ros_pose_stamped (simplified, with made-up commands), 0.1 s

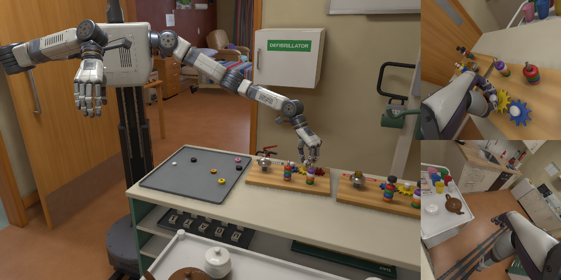R 625 21 387, 0 0 -100, 100 0 0, 96, tips 15 -12 123, 21 106 124, 4 106 125, -13 107 122, -28 104 102. L 470 756 73, 0 0 -100, -88 -48 0, 12, tips 15 -32 124, 24 -60 126, 7 -60 125, -10 -43 56, -22 -42 51. Base. Camera 1531 250 640, -92 10 -39, 11 99 -2
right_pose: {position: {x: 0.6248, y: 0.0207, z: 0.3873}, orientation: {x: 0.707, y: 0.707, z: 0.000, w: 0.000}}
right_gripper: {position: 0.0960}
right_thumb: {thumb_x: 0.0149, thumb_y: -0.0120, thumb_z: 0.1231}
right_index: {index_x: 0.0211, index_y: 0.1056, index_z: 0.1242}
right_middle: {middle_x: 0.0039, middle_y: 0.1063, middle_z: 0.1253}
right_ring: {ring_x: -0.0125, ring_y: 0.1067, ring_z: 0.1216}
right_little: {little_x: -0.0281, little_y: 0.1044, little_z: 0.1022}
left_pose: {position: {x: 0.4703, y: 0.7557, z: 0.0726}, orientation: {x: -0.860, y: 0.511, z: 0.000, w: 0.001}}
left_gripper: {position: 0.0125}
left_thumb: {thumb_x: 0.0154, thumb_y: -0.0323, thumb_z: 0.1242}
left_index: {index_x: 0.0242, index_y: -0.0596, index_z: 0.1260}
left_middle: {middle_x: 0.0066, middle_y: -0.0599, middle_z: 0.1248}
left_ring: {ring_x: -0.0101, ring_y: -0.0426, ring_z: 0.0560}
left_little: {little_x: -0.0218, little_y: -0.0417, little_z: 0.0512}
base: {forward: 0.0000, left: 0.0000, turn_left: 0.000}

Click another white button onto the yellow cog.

right_pose: {position: {x: 0.6246, y: 0.0205, z: 0.3874}, orientation: {x: 0.707, y: 0.707, z: 0.000, w: 0.000}}
left_pose: {position: {x: 0.4715, y: 0.7547, z: 0.0707}, orientation: {x: -0.860, y: 0.511, z: -0.001, w: 0.001}}
left_gripper: {position: 0.0000}
left_thumb: {thumb_x: 0.0160, thumb_y: -0.0411, thumb_z: 0.1216}
left_index: {index_x: 0.0229, index_y: -0.0537, index_z: 0.1236}
left_middle: {middle_x: 0.0056, middle_y: -0.0570, middle_z: 0.1240}
left_ring: {ring_x: -0.0102, ring_y: -0.0428, ring_z: 0.0557}
left_little: {little_x: -0.0212, little_y: -0.0413, little_z: 0.0516}
